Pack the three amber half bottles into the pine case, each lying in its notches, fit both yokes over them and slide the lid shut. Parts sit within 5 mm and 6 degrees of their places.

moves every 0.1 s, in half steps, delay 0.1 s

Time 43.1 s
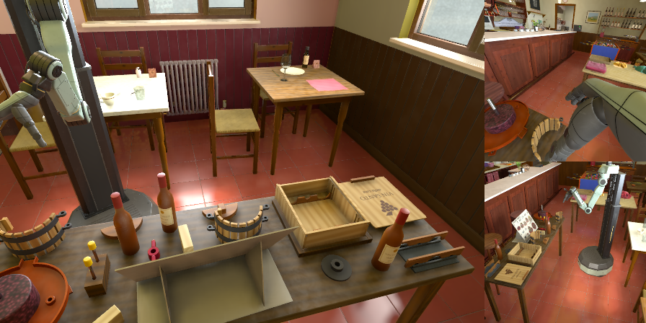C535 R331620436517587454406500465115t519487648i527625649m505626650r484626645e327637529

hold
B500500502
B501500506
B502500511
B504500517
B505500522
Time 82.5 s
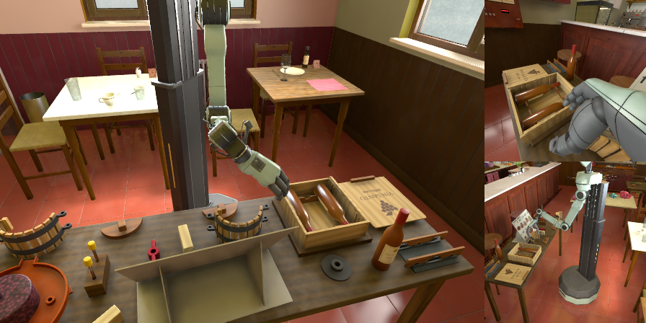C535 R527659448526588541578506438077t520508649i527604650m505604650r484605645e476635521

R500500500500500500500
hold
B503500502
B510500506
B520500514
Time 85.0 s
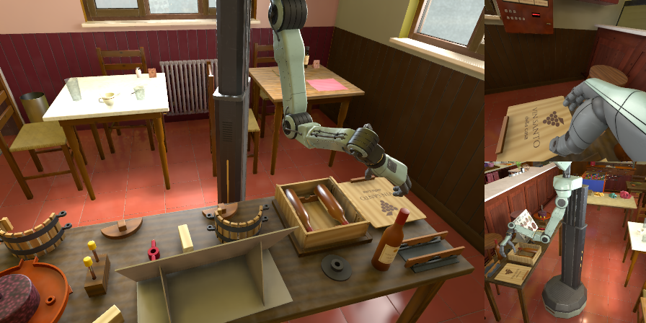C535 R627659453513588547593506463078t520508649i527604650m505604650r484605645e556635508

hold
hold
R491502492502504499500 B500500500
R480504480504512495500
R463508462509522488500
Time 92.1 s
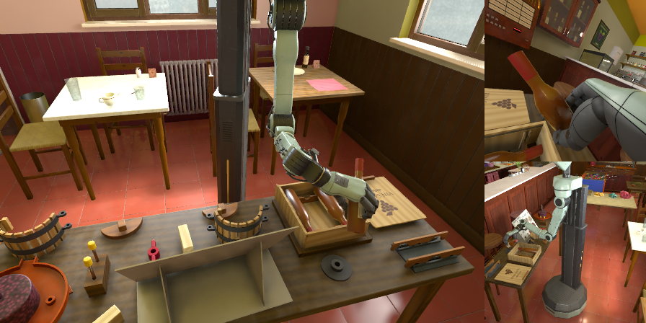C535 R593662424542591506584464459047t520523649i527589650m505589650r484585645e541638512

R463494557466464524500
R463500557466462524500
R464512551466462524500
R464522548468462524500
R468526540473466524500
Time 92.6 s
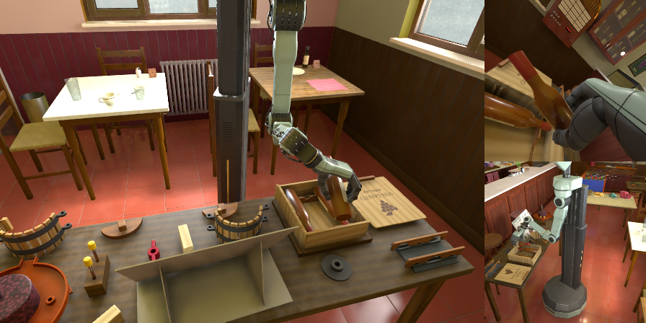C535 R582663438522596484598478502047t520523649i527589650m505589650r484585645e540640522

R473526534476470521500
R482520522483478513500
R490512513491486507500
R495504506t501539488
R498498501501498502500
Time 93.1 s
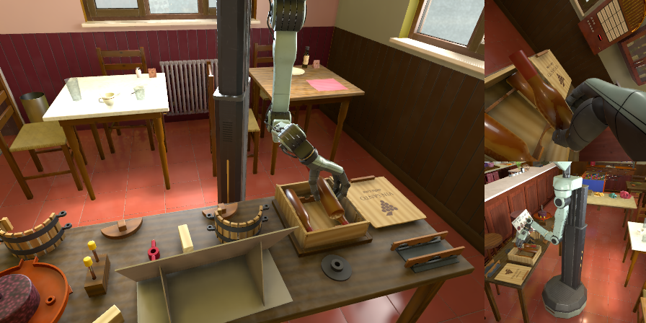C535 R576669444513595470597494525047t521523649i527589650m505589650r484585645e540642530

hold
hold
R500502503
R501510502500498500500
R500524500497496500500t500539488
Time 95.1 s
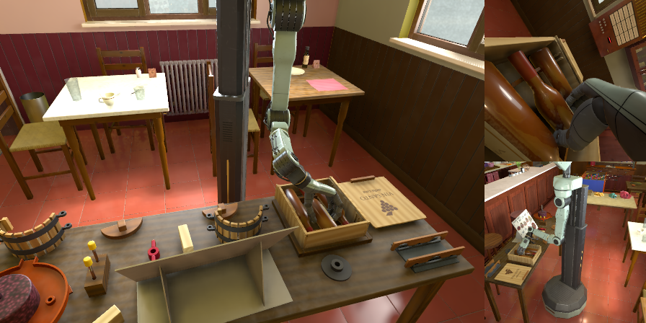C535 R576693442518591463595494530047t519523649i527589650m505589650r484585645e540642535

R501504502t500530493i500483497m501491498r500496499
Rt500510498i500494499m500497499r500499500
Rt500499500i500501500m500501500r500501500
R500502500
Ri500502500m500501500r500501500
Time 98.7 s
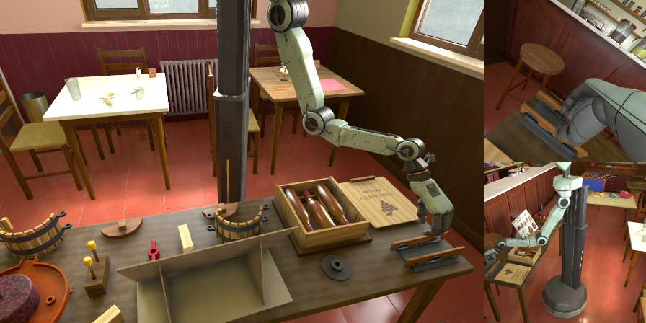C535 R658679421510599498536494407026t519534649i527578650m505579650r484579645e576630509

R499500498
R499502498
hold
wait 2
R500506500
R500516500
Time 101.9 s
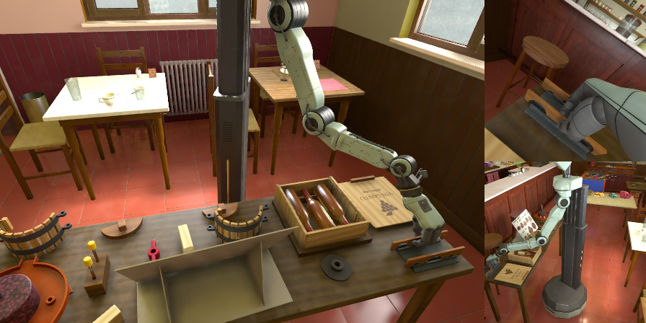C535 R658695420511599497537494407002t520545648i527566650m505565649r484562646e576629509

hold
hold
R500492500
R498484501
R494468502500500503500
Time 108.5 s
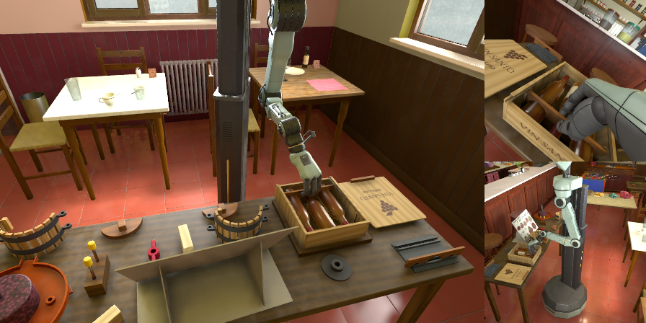C535 R569687472511599501538497408005t520542649i528568650m505565650r484562646e535635583

Rt500497500i500503500m500503500r500503500
Rt500493500i500507500m500509500r500509500
Rt500493500m500509500r500509499
Rt500496500m500507500r500510500
Rt499500500r500507500
Rt500501500
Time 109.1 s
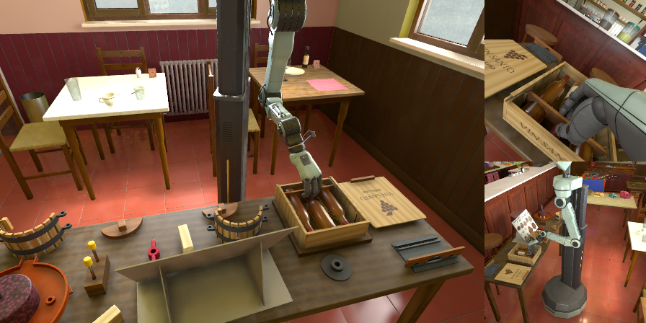C535 R569687472511599501538496408020t520536649i528575650m505575650r484572645e535635583

hold
R500498500
R500496500
R500492500
R500486497
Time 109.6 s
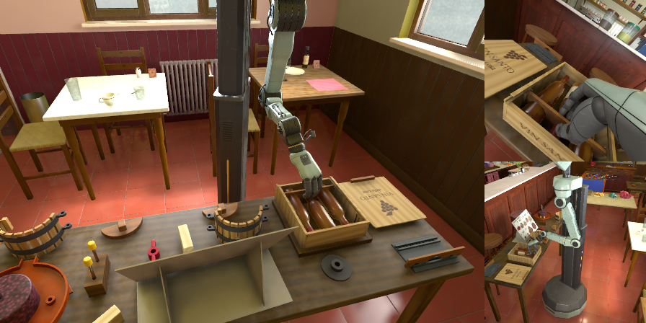C535 R569687472511599501538496408020t520536649i528575651m505576650r484577645e535635583

R502474496
R505466491t500499500i500501499m500501500r500501500
R515468471499498498500t500497500i500503499m500503500r500503500
R529476450500498497500
R545486427502498496500
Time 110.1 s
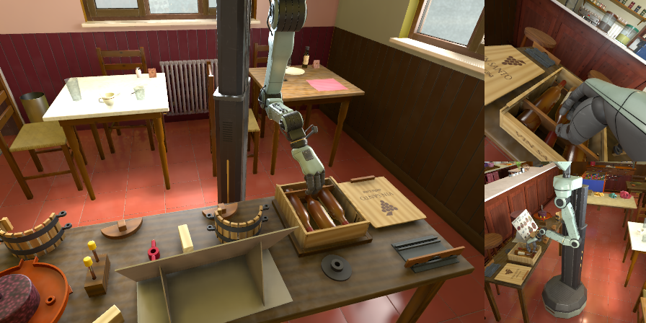C535 R571680469512599500539496408022t520536649i528576650m505577650r484578645e535637578

R557494413502496496500
R566490411502496496500
R574484415
R584478425
R591478435497500500500
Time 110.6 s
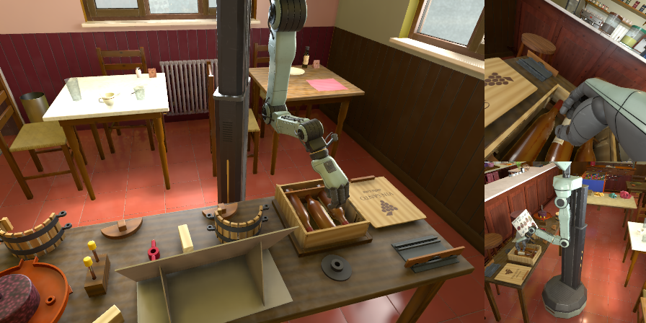C535 R588676446514599503541497409026t519534649i528578650m505579650r484580645e539643550

R596482441496502501500
R600490443494504502500
R600500440
R596508438497502502500
R593512433
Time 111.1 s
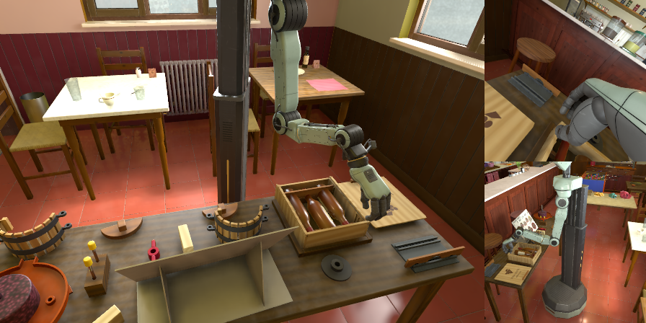C535 R614673429513599501540495408026t519534649i528578650m505579650r484580645e550641527

R591514432
R591514432497502500500
R588512434497504500500
R582510442497504500500
R573510451496502501500
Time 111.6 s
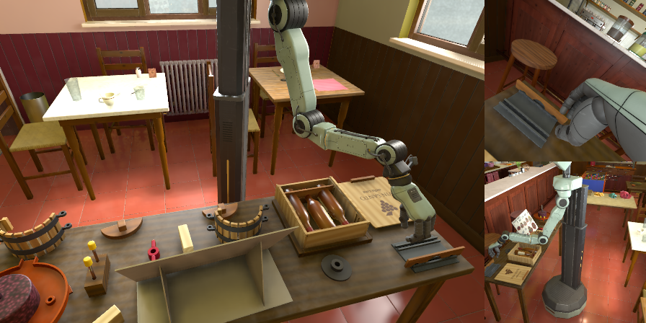C535 R640676410511599500538496408026t519534649i528578650m505579650r484580645e568631506

R554508468496502501500
R531504481
R514502492
hold
hold
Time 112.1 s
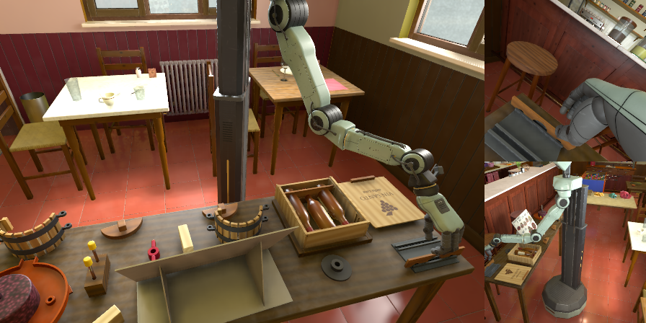C535 R653678402510599498537495407026t519534649i528578650m505579650r484580645e578622496

hold
hold
hold
R500508500
R499518498
R497530500
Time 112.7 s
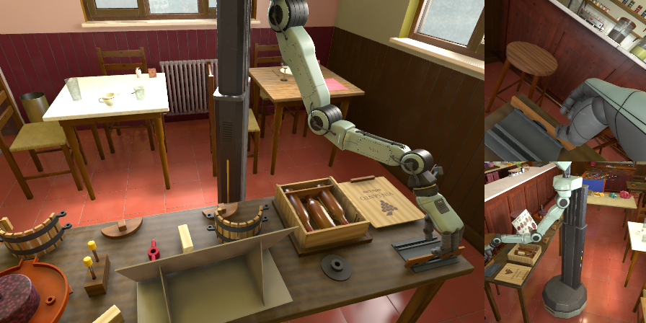C535 R653678402510599498537494407026t519534649i528578650m505579650r484580645e578623497

R497542500t500502500m500498500r500498500
R499546498m500499500
R499542498t501508498i499498499m500498499
R498536501t500501500i500498500m500499500
R500528503t500503499i500499500m500498499
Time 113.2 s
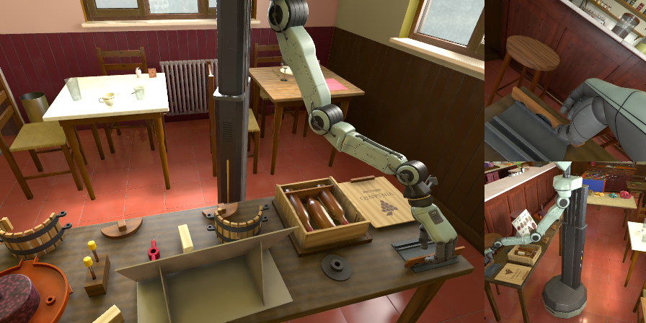C535 R653689401510599498537494407022t520536648i527578649m505577650r484578645e579622496

R501518502t500506499i500497500m500497500
R500510500t499498501i500501501m500500501
Rt500498500i500501500m500501500
Rt500494501i500501500m500502500
Rt500500501i500498500m500497500r500498500
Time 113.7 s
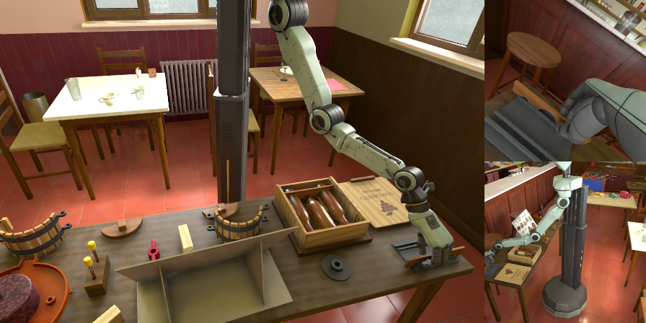C535 R653694401510599498537494407019t519538648i527577650m505576650r484578645e579621495

Rt500503500i500497500m500496500r500495500
Rt500504500i500496500m500495500
Rt500505500i500496500m500495500r500495500
Ri500496500m500495500r500495500
Rt500504500i500496500m500495500r500495500
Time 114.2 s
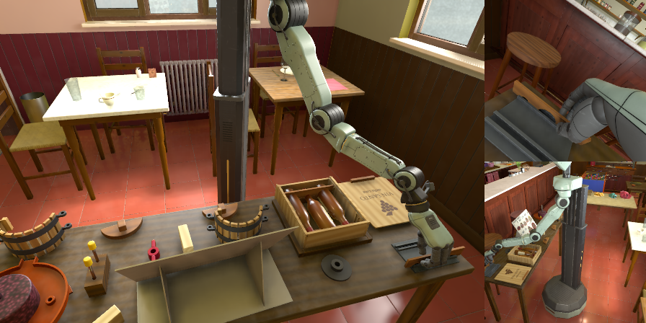C535 R653694401510599498537494407013t520540649i527573650m505571650r484573645e579621495

Rt500504500i500496500m500495500r500495500
Rt500504500i500496500m500495500r500495500
Rt500499500i500495500m500495500r500495500
Rt500504498i500499499m500499499
Rt501512496i500496498m500498498
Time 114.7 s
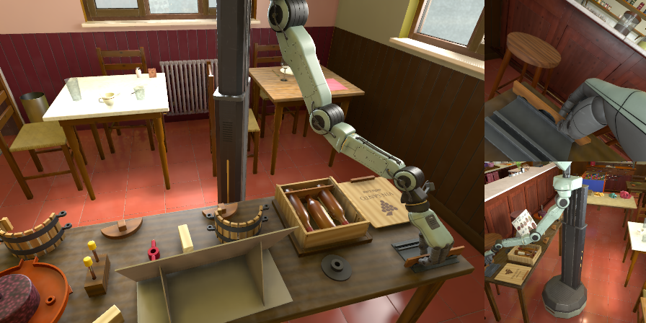C535 R653694401510599498537494407004t520543649i527568650m505565651r484565646e579621495

Rt502520493i499494497m500497497
Ri499492497
Ri499491497m501495498r500497499
Rt501515495
hold
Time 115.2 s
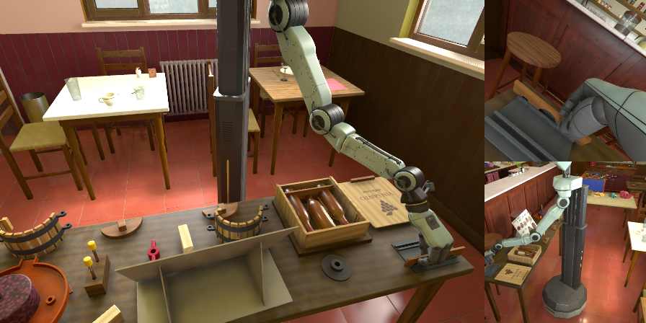C535 R653694401510599498537494407001t520546648i527568650m505566650r484563646e579621495

hold
R500494500
R498484501
R488472504
R474462505
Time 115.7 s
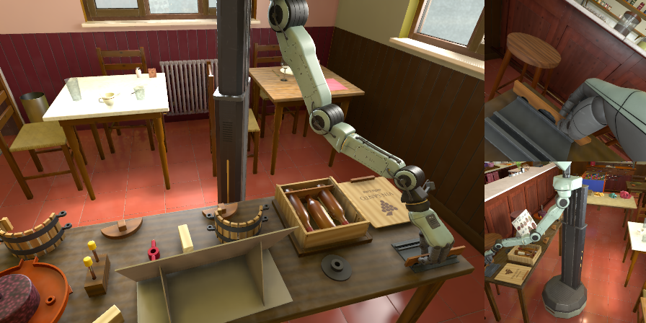C535 R653692401510599498537494407002t520546648i527568650m506565650r484563646e579622495

R452458509
R432460517503500500500
R414464523
R402466527501498502500
R393466532
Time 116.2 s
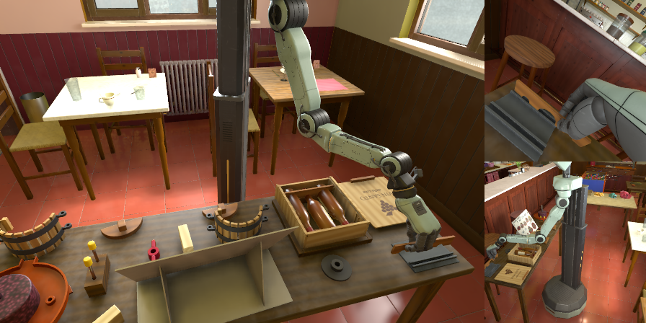C535 R637681405510599498536494407001t520546648i527568650m506565650r484562645e568630504

R384462534503498500500
R382460533
R382458533500498500500
R382462533
R381470536
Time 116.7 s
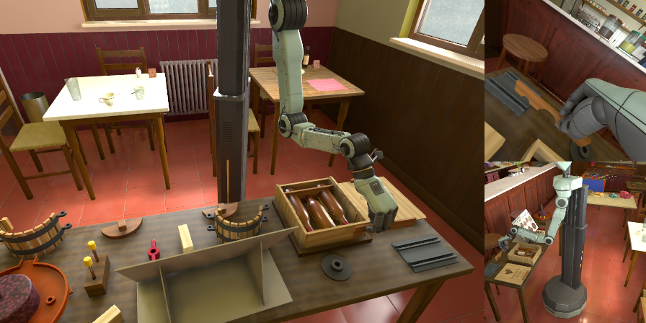C535 R606671414511599498538494408001t520546648i527568650m506565650r484562645e551639518

R384482539
R391496542501502502500
R409508540
R436516532
R462518519
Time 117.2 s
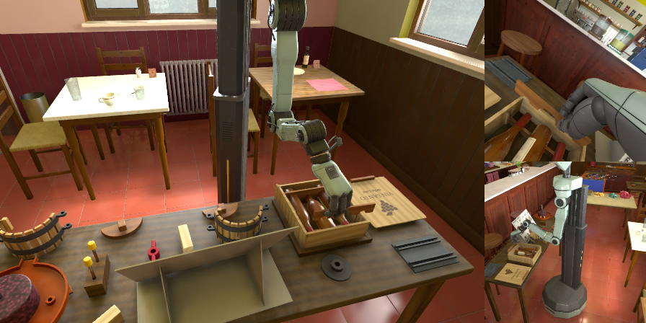C535 R576667425511599497538493408001t520546648i527568650m506565650r484562645e542642533

R485516507
R496510501
R499504498
hold
Rt500515495r500498499
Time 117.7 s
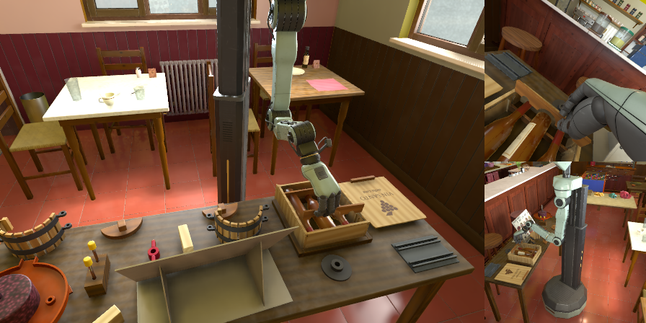C535 R571670428510599498538494408001t520546648i527568650m506565650r484562645e541643536

hold
R501502502497500500500
R501504502496498498500
R501508504496496498500
R498514504496494498500
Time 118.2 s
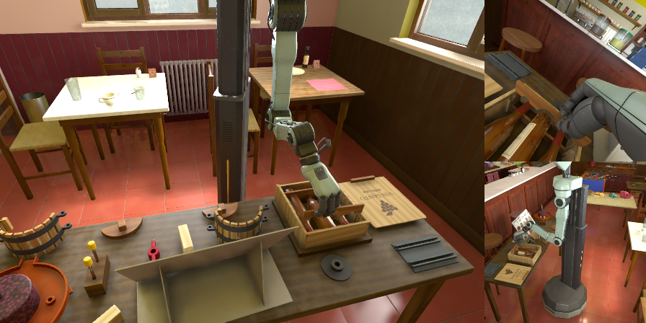C535 R571671428511599496538492408001t520546648i527568650m506565650r484561645e541643537

R498520504496496498500
R500524503496498498500
R501524502
R500524500
R500520500
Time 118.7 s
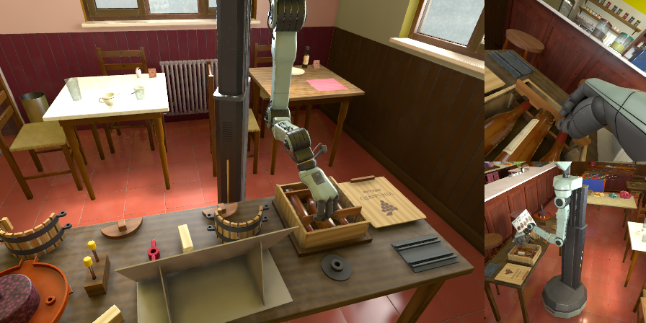C535 R571676428513599493541489409001t520546648i527568650m506565650r484561645e540643541

R501514502
R501508502
hold
hold
hold
R503496500501500504500
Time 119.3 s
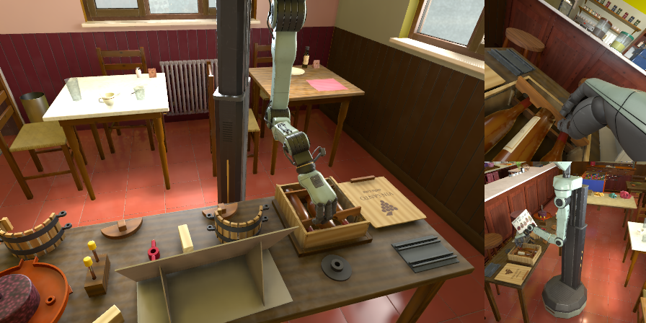C535 R571679428513599493541489409002t520546648i527568650m506565650r484561645e540643542

R506490501501500507500
R504484499500498510500
R503482500501498512500
R503484500502500509500
R502486499500500507500
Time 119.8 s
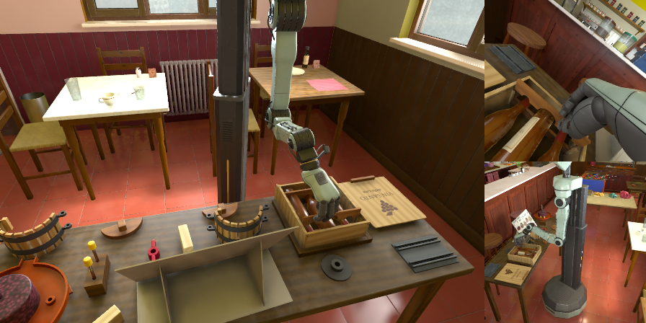C535 R571676428506600494542492410002t520546648i527568650m506565650r484561645e541643540

R502492499
R500498500501500502500
hold
hold
R500504500500500497500
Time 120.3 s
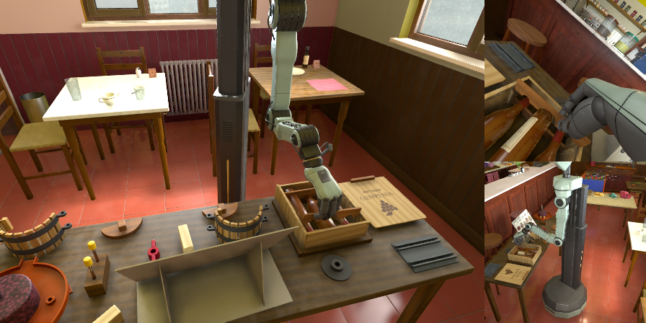C535 R571674428502600495542494410002t520546648i527568650m506565650r484561645e541643538

R500506500501500494500
R497510500501500492500
R497512500501500492500
R497514500501500494500
R498514501500500497500
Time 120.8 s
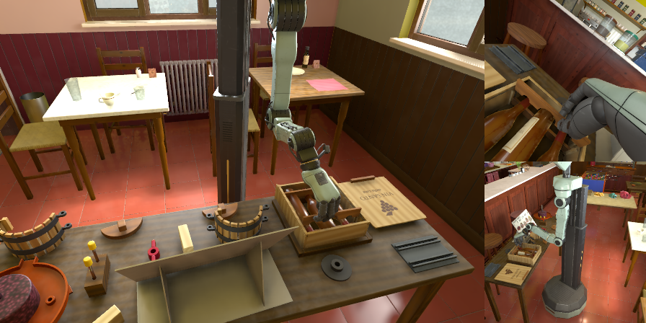C535 R571677428508600496542493409002t520546648i527568650m506565650r484561645e541643539

R501512502
R500508500
R500504500
Rt499515494i500490496
hold
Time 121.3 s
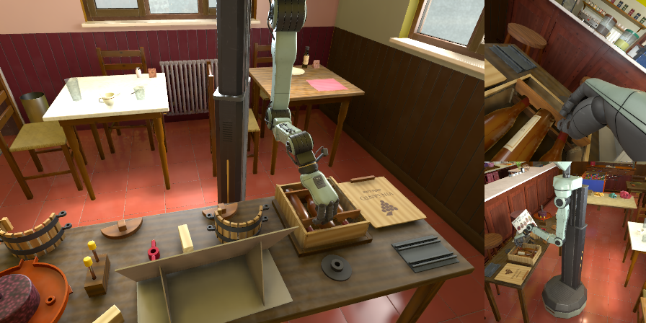C535 R571679428509600496542493409002t520546648i527568650m506565650r484561645e541643540

hold
R500502500
R500508500499500498500
R500514503497500500500
R500518503497500500500
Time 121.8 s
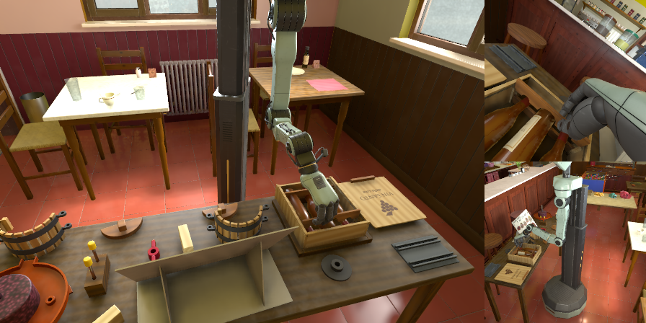C535 R571680428509599495542492409002t519545648i527567649m506565650r484561645e541643540

R500520503496500498500
R501522504494500499500
R500516503
R500510503
R500506503
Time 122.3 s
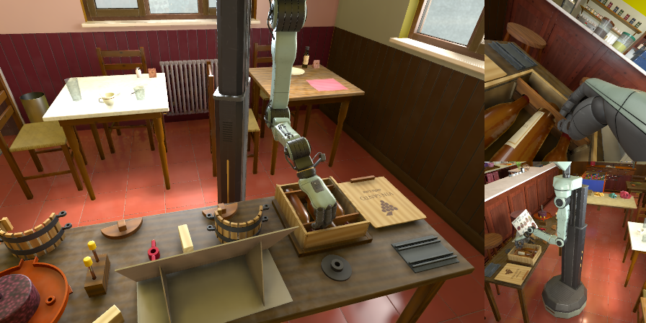C535 R571685428510599492542488410001t519546648i527568649m506565650r484561645e540643543

hold
hold
R500502503494500499500t500511497i500493498m500496498r500499500
R498502504489500496500t500504499i500497499m500499499
R499500506486502495500t500499500i500501500m500501500r500501500
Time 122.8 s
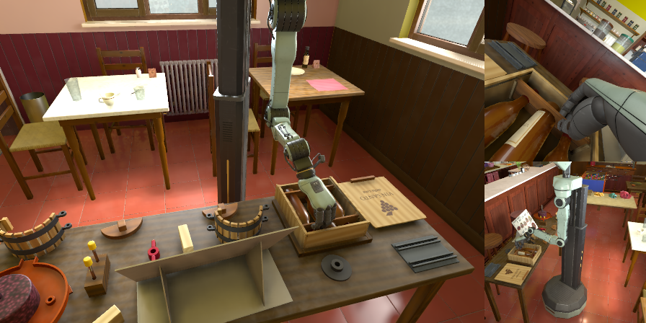C535 R571686428510599489541485410002t519546648i527568650m506565650r484562645e540643545

R499500506488506497500
R499496506489506499500t500499500r500501499
R499494506490506497500t500499500i500500499m500501500
R499490506t500497500i500502500m500502500r500502499
R501482504t500493500i500507500m500508499r500506500
